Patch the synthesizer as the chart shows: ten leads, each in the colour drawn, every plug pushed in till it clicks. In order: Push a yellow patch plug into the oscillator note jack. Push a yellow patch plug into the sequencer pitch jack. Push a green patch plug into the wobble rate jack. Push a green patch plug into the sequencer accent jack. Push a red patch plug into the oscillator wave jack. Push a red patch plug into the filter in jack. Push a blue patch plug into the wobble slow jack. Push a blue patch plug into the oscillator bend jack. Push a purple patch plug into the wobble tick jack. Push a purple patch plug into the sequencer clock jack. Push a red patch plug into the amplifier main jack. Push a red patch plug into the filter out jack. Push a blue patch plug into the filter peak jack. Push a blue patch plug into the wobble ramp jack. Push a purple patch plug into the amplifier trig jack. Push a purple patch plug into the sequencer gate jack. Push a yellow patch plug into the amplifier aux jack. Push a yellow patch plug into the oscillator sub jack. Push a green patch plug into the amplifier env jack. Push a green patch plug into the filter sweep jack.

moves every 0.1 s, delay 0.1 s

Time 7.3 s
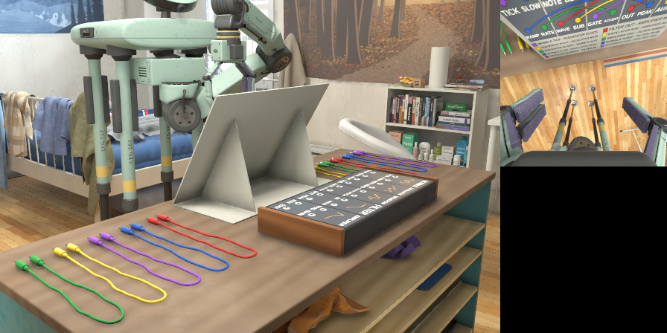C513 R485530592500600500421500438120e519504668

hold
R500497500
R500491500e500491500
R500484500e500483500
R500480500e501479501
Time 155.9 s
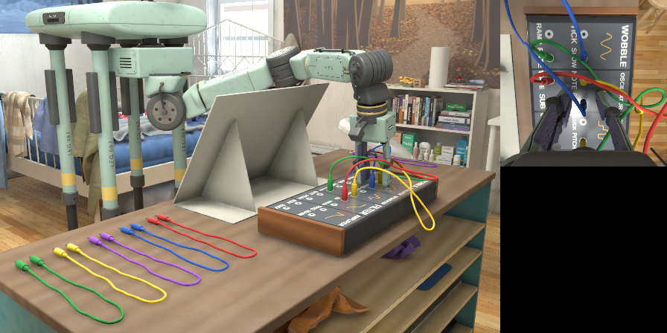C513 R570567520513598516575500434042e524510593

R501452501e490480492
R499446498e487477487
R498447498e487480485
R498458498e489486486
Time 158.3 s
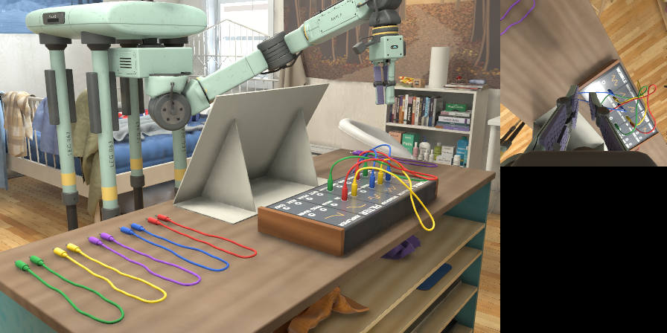C513 R587529569507599491519490402018e519501629

R513515566503521499500e495510533
R510518566503521500500e493513533
R508520564503521500500e492513531
R505523563503520501500e492514529
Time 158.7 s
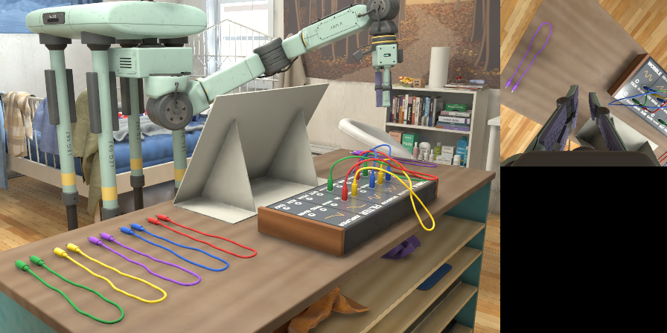C513 R593535595506600493489494401018e516506643

R504525563504520501500e491514528
R503526563504520502500e491516525
R502527562503520502500e491514523
R502527562503520502500
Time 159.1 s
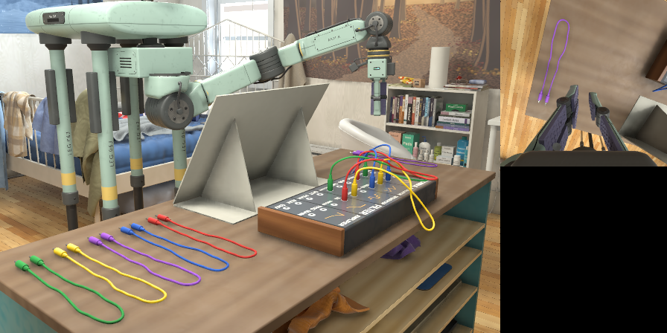C513 R595545622503600496461497408018e513512655

R502529562503520501500
R501534551503517501500
R501539537502512501500
R501535519502506500500e496515511
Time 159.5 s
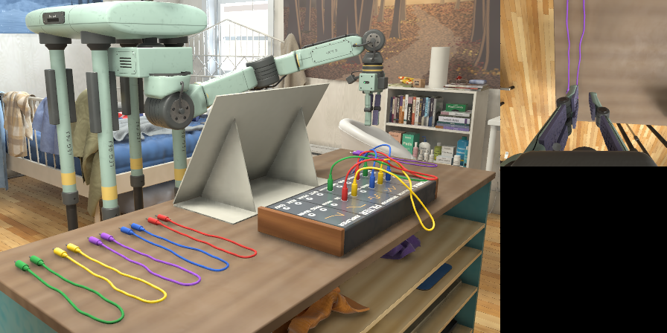C513 R595557646500600499438499421018e510519663

R500528508501502500500e496510508
R499514501
hold
hold
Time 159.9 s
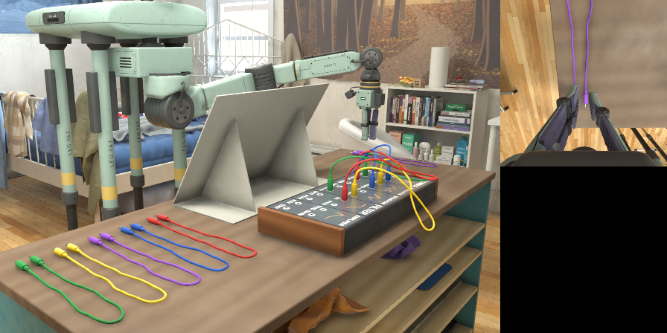C513 R595568651499600500434499425018e508524666

hold
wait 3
R497507501
R493514503
R490521505
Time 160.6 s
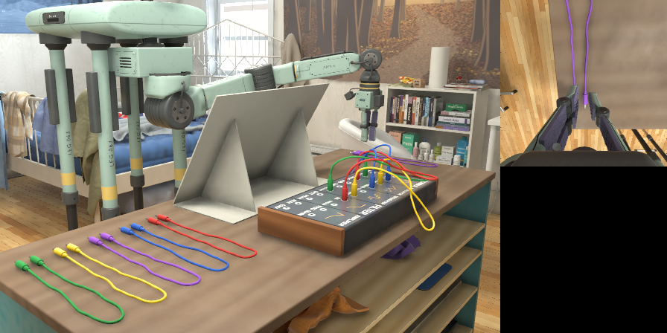C513 R595570651499600500434500425018e508524667

R490522505500500499500
R493522503
R497520502
R499515500
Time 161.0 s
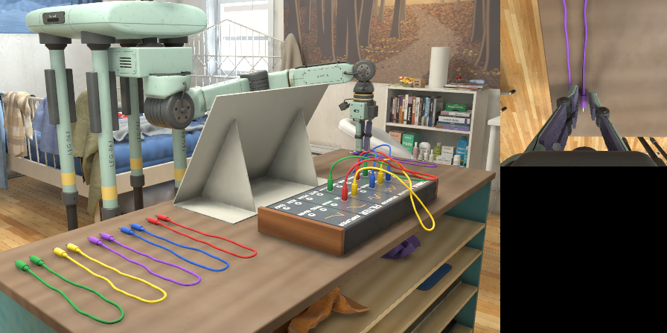C513 R591579653500600500434500425018e504529672

R500509500500500500492
hold
hold
R501500501
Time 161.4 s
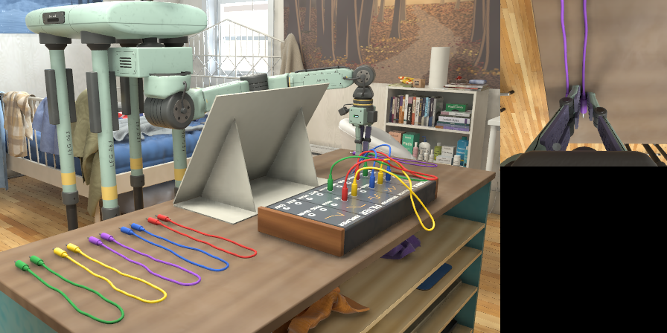C513 R591582653500600500434500425011e504532673

hold
R500500500
hold
hold
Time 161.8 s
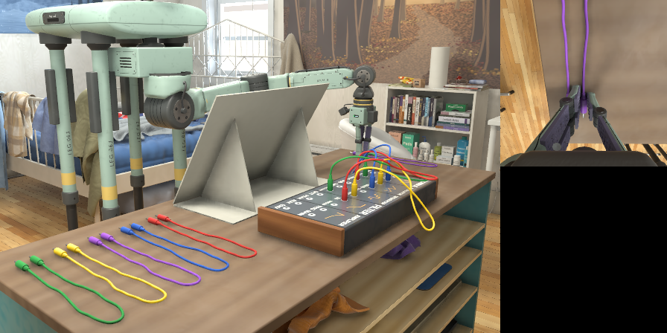C513 R591582653500600500434500425011e504532673

R500498500
R500490500e501491498
R500478500500499500500e500485497
R500463500500493499500e500480496
R500452498499486499500e501475493
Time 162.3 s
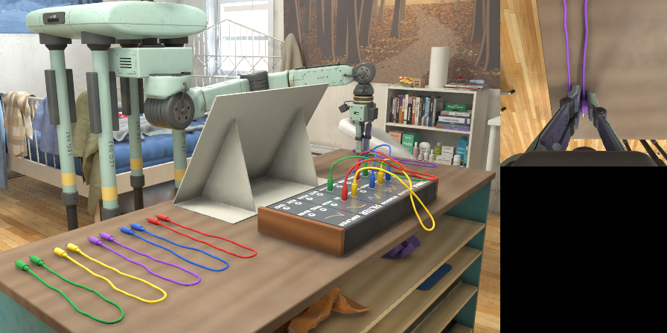C513 R591578653500600500434500425011e504529672

R501445490499478498500
R502444479499471497500
R503461460499469497500
R504481445500471497500e510485482
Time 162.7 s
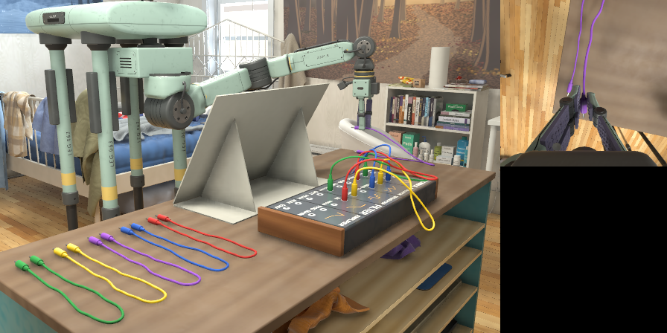C513 R592557649503600500459501409011e504518669

R505493434501472497500e514488478
R505496433501472497500e516489474
R505496432500472496500e518491471
R505496434500473496500e518491467
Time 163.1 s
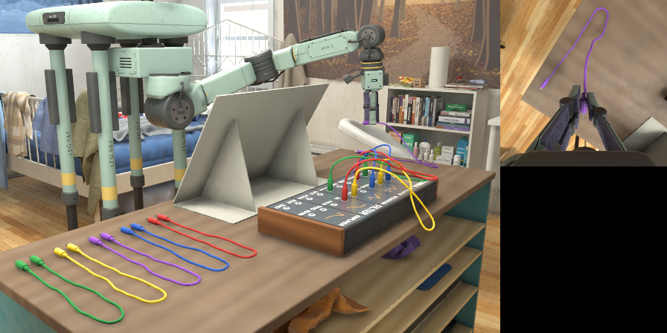C513 R594551624508600503498503400011e510513660

R505496434500473497500e519490461
R505496433500472497500
R505497435500473497500
R505496434500473496500
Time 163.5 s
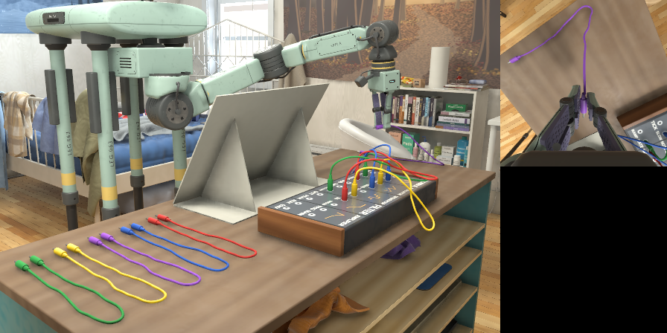C513 R595550597510599507536503407011e517509644

R504496437501475496500
R503497444501477497500
R503498458500482497500e506497459
R502498470500487498500
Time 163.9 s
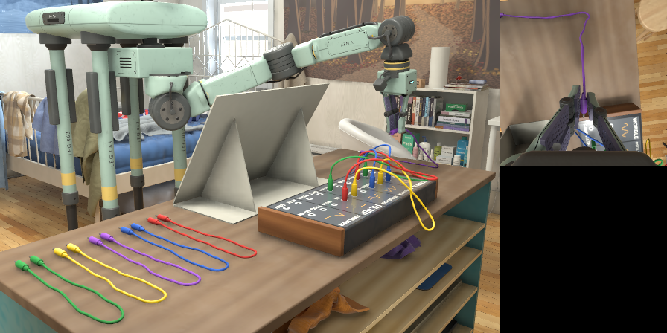C513 R597548572511599512566502425011e524508623

R501498485
R500499495500498499500
hold
hold
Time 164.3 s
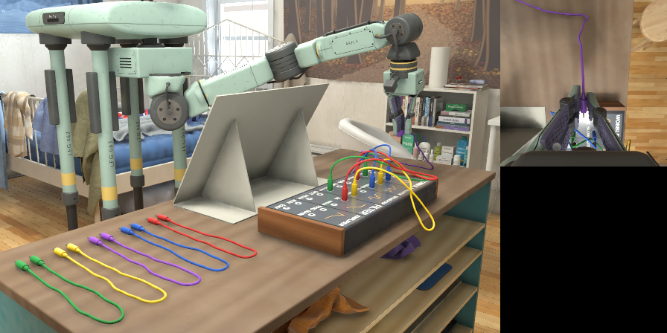C513 R597548564511598514575501434011e525508614

hold
R500512498
R500526496
R499544494
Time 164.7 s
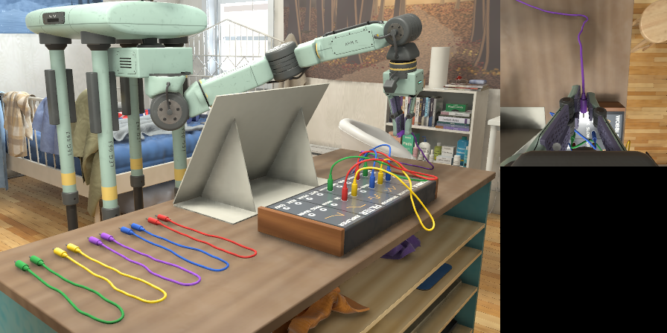C513 R597549564512598513575500434011e525508615

R498551493e506520509
R497546494e505517507
R497534496e503512505
R496516496
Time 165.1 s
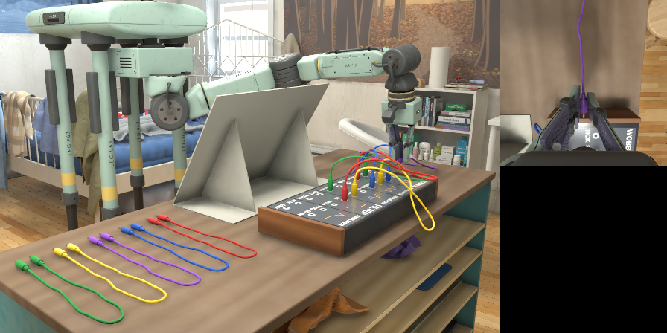C513 R597568561512598514575500434011e527516618

R495505495
R496497495
R497494496
R497492495
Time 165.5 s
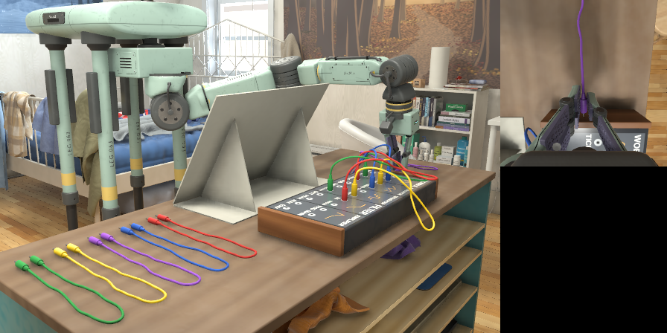C513 R596572560512598514575500434011e528517618

R496490494
R495491494
R495491493
R494493493
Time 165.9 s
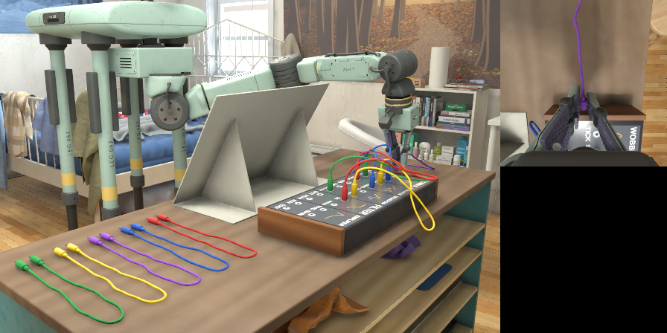C513 R594568559512598514575500434012e527516617

R494493492
R493496493
R494497493
R496499496
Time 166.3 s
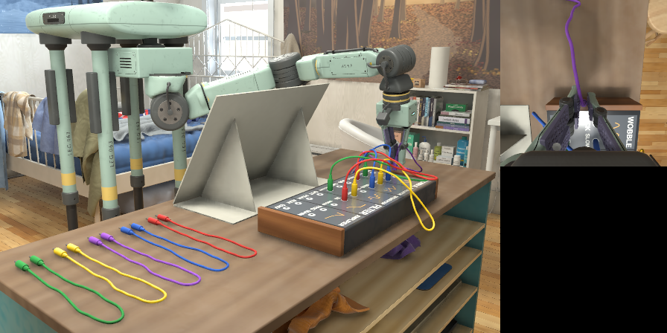C513 R592566556512598514575500434011e527515616

hold
hold
R500500499499500500494
R500499499499500500494
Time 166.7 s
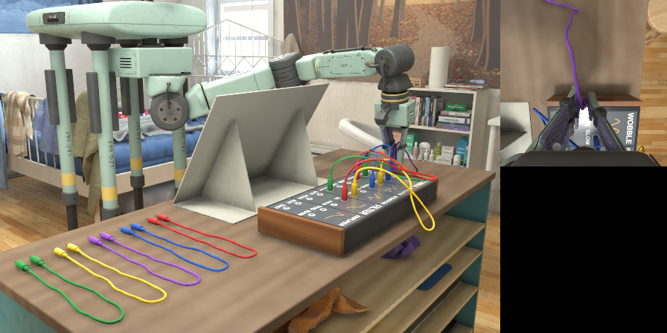C513 R591565555512598514575500434011e527515616

R500499500500500501494
hold
hold
hold
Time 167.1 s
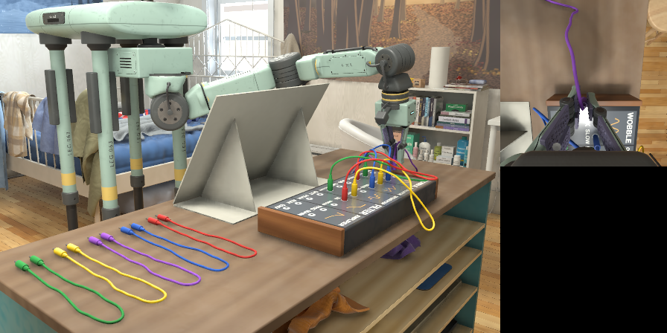C513 R591565555511598513575500434011e527515616

R500498500
R500489500
R500477500
R500460500e493480492
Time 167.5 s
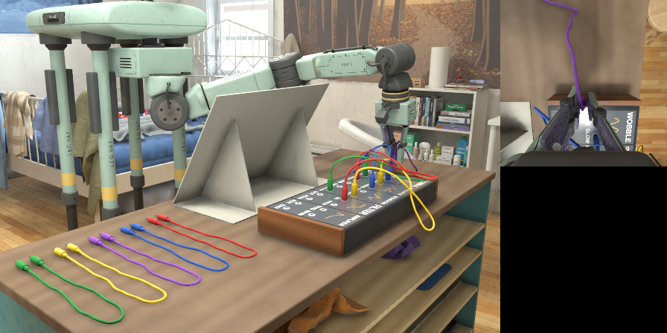C513 R591564555511598513575500434010e527514615

R499449498e492475485
R497446486e491477473
R494457474e492484464
R493473468
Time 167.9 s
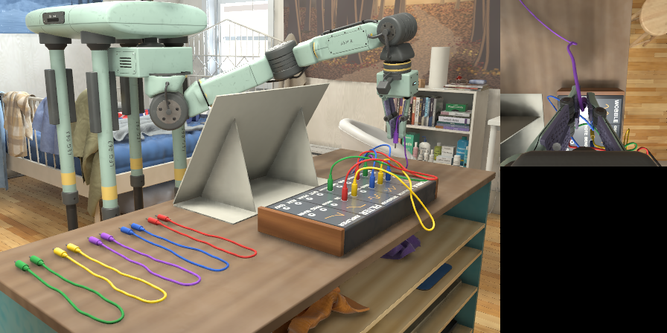C513 R591546553511599513575500434010e524506610

R494490472
R497499484
hold
hold
